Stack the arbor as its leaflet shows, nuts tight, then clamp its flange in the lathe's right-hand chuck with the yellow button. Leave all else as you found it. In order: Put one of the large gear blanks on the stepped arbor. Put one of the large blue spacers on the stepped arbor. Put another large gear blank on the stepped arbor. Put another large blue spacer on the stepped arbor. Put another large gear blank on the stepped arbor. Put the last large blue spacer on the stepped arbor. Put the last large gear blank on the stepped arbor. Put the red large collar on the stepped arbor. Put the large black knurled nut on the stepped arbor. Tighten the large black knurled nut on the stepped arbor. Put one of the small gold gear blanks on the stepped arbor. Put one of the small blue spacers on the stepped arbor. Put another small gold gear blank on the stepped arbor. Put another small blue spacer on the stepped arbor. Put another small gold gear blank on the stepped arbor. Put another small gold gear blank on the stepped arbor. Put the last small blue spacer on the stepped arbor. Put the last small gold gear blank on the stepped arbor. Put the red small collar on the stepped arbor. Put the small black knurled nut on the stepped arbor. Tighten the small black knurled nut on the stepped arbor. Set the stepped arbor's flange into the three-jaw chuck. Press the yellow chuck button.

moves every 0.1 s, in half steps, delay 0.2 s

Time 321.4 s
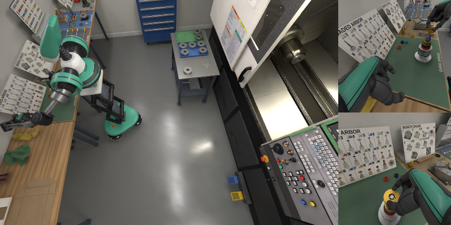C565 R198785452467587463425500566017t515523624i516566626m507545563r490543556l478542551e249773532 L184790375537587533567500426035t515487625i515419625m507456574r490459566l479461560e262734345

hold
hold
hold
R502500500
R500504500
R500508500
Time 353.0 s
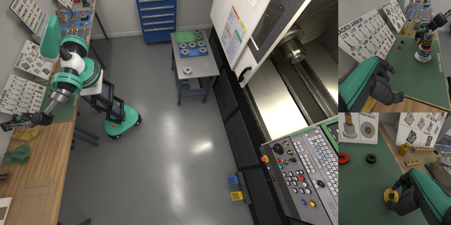C565 R181835492491599490425500566017t515524624i515567625m507545563r490543556l478542551e251765549 L184790375537587533567500426035t515487625i515419625m507456574r490459566l479461560e262734345

R500500500
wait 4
Rt501513497i501489497m500500502r500500501l501499501
Rt501501499i500500499m500499506r500499502l501498503
Rt500492500i499511500m500498510r500498505l501497506
Rt500490501i499513501m500499509r500498508l501498507
Rt500489501i500513501l500499505
Rt500495500i500505500r500499505
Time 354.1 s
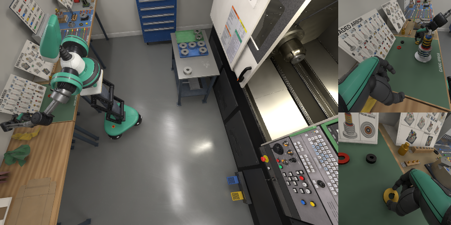C565 R181835492491599490425500566018t515523624i515569624m507544568r490542559l479540554e251765549 L184790375537587533567500426035t515487625i515419625m507456574r490459566l479461560e262734345

Rr500500502l500500501
Ri500499500
hold
R500498500
R500486500
R500470500
R500460502496492500500
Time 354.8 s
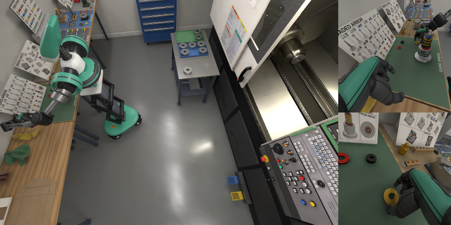C565 R181835492491599490425500566033t515514624i515580625m507544574r490540566l479539559e251765549 L184790375537587533567500426035t515487625i515419625m507456574r490459566l479461560e262734345

R500462504494482501500
R501474506490468501500
R503488504484454500500
R503496506480444501500
R503498508479438503500
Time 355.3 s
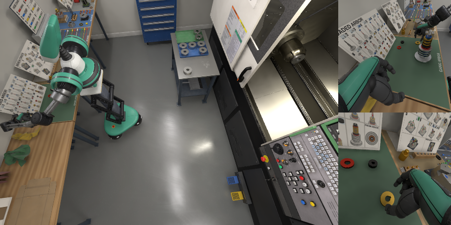C565 R181827492492599485417502556033t515514624i515580625m507544574r490540566l479539559e252760555 L184790375537587533567500426035t515487625i515419625m507456574r490459566l479461560e262734345

R503498506478436501500
R501498506478436501500e501446536
R499498506480442501500
R497498508484452502500
R499500506484458502500
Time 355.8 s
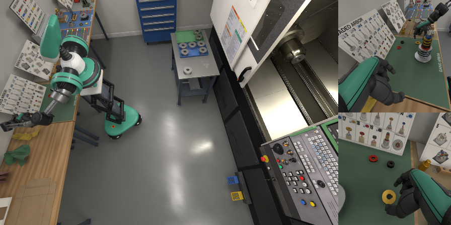C565 R182826493504595468401507510033t515514624i515580625m507544574r490540566l479539559e256749568 L184790375537587533567500426035t515487625i515419625m507456574r490459566l479461560e262734345

R497498506486462502500
R495498507488466502500e488492497
R495500505490468503500e499514492
R502502502490468501500
R500498502490470501500e508532487
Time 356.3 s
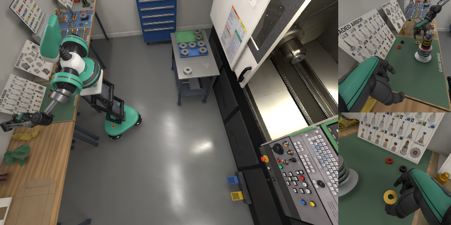C565 R182826494518589459406504467033t515514624i515580625m507544574r490540566l479539559e252741569 L184790375537587533567500426035t515487625i515419625m507456574r490459566l479461560e262734345

R500498500492478501500
R502500500496488501500
hold
hold
hold
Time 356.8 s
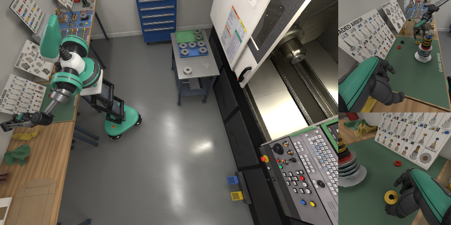C565 R182826494527587458415500447033t515514624i515580625m507544574r490540566l479539559e253747567 L184790375537587533567500426035t515487625i515419625m507456574r490459566l479461560e262733345

R497510496
R493520491
R491530489
R491536491
R495534493
R498524498
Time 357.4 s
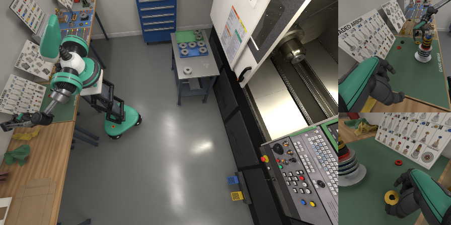C565 R182828493527586458416500446033t515514624i515580625m507544574r490540566l479539559e252750564 L184790375537587533567500426035t515487625i515419625m507456574r490459566l479461560e262733345

R500512500
hold
hold
hold
Rt500505500i500495500
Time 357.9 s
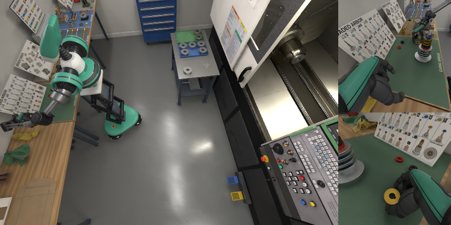C565 R181835492527587458416500446033t515514624i515580625m507544574r490540566l479539559e251754561 L184790375537587533567500426035t515487625i515419625m507456574r490459566l479461560e262733345

hold
Ri500495500
Rt500504500i500495500
Rt500504500i500495500
Ri500495500
Rt500504500i500495500
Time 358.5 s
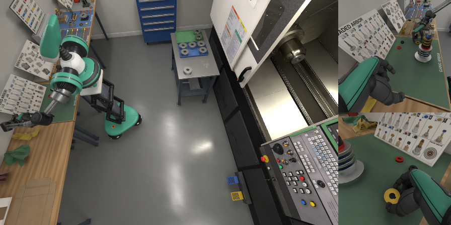C565 R181835492527587458416500447025t515519624i515574625m507544574r490540566l479539559e251754561 L184790375537587533567500426035t515487625i515419625m507456574r490459566l479461560e262733345

Ri500495500
Rt500504500i500495500
Rt500504500i500495500
Rt500504500i500500499
Rt500506499i501492498
